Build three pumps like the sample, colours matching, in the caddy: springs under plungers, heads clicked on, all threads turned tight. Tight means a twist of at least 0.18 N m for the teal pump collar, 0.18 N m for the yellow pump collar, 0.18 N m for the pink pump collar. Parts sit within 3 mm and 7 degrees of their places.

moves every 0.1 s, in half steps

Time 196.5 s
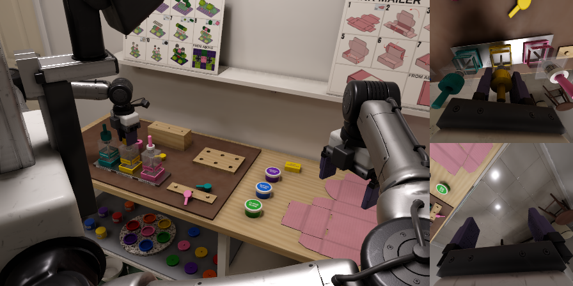C531 R566605380500600500550500413094e550572301 L427651504501600500565500424035e348596484

L499504498498624501500
L499504498501624502500
Re502500499 L499504498501624502500e500506500
L496504497500624500500
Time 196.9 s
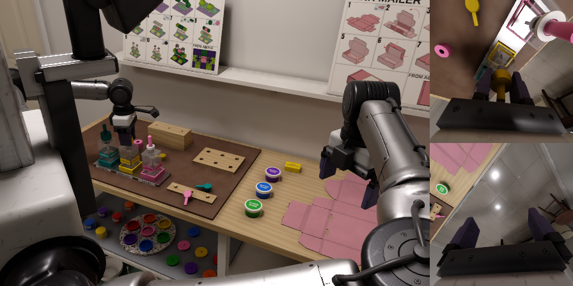C531 R566605380500600500550500413094e550572301 L427651503500600500483500402035e348596484

L497504499500624500500
L497504499501622502500
L497504499501622502500
L497504499501622502500
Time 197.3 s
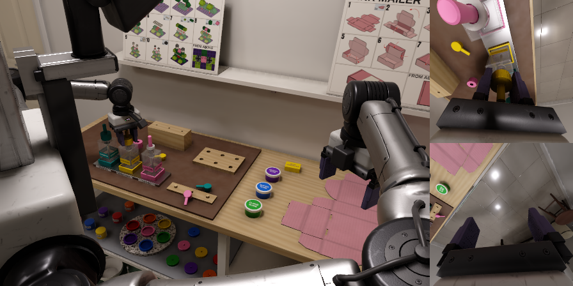C531 R566605380500600500550500413094e550572301 L427651503500600500413500450035e348595484

L498504501500622500500e498504501
L498504501500624500500
L498504501500624500500
L498502501502622499500
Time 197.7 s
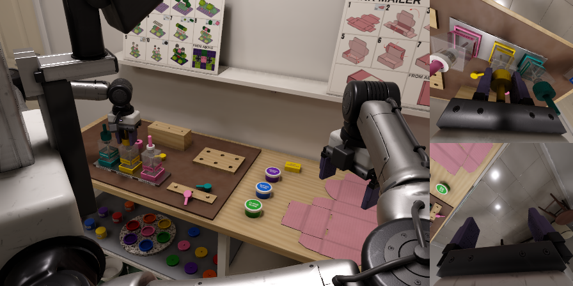C531 R566605380500600500550500413094e550573301 L426652503500600499406500535035e348596484

L499502503502618499500
L499502503502604499500
L499502503502580499512
L500502500500546500500
